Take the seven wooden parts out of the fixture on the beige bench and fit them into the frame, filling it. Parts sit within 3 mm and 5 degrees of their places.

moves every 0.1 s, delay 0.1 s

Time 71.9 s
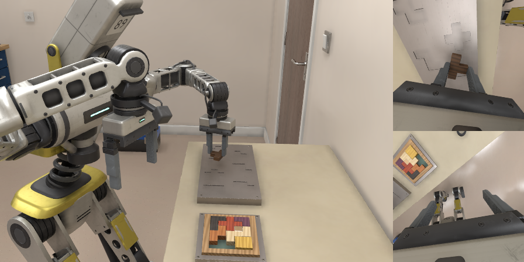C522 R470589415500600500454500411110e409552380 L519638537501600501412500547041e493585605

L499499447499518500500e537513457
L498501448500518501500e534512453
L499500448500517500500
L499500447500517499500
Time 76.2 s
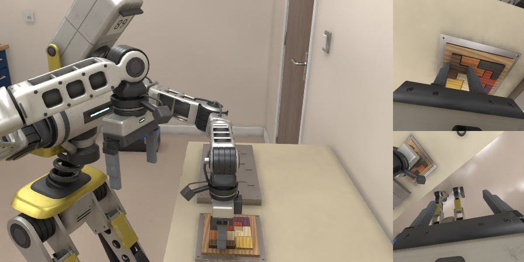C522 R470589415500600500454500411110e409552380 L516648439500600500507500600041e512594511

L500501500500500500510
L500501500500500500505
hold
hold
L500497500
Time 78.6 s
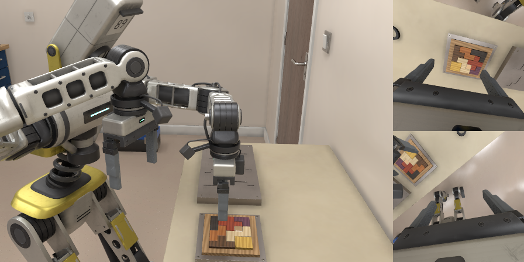C522 R470589415500600500454500411110e409552380 L516622439500600500507500600110e513580509

done
